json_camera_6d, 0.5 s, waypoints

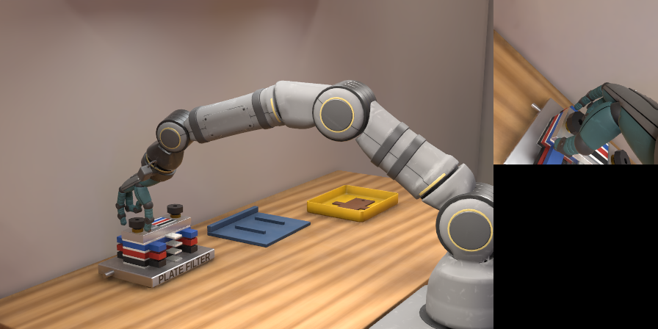R -211 112 1448, 1 98 22, -78 -13 61, 35, tips 13 8 104, 12 75 105, 5 37 62. Base. Camera 1337, 0 -98 -22
{"arm": {"position": [-0.211, 0.112, 1.448], "rotation": [-0.628, 0.174, -0.758, -0.778, -0.133, 0.614], "gripper": 0.035, "thumb": [0.013, 0.008, 0.104], "index": [0.012, 0.075, 0.105], "middle": [0.005, 0.037, 0.062]}, "base": [0.000, 0.000, 0.000]}

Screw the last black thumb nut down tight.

{"arm": {"position": [-0.211, 0.110, 1.463], "rotation": [-0.004, 0.221, -0.975, -1.000, 0.001, 0.005], "gripper": 0.019, "thumb": [0.014, 0.022, 0.103], "index": [0.014, 0.059, 0.104], "middle": [0.005, 0.036, 0.062]}, "base": [0.000, 0.000, 0.000]}
